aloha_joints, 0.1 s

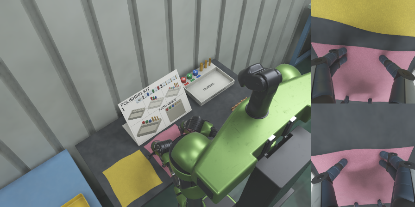R joints -29 -11 113 -20 -67 -149, 421 -75 877, -1 0 -100, -100 1 1, 76, tips 0 -47 146, 12 46 147, -12 46 147. L joints -18 -15 116 -12 -63 -161, 423 131 877, 0 0 -100, 100 -1 0, 76, tips 0 47 146, 12 -46 146, -12 -46 147. Torso joints 699. Base. Camera -210 513 2321, 52 -33 -78, -62 -78 -8
[-0.317, -0.253, 2.026, -0.217, -1.107, -2.806, 0.60, 0.000, 0.047, 0.146, 0.012, -0.046, 0.146, -0.012, -0.046, 0.147, -0.499, -0.193, 1.974, -0.347, -1.177, -2.599, 0.60, 0.000, -0.047, 0.146, 0.012, 0.046, 0.147, -0.012, 0.046, 0.147, 0.699, 0.000, 0.000, 0.000]

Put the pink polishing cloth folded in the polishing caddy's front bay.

[-0.320, -0.255, 2.024, -0.220, -1.101, -2.802, 0.52, 0.000, 0.042, 0.146, 0.012, -0.041, 0.146, -0.012, -0.041, 0.147, -0.498, -0.197, 1.971, -0.348, -1.167, -2.598, 0.46, 0.000, -0.042, 0.146, 0.012, 0.041, 0.147, -0.012, 0.041, 0.147, 0.699, 0.000, 0.000, 0.000]
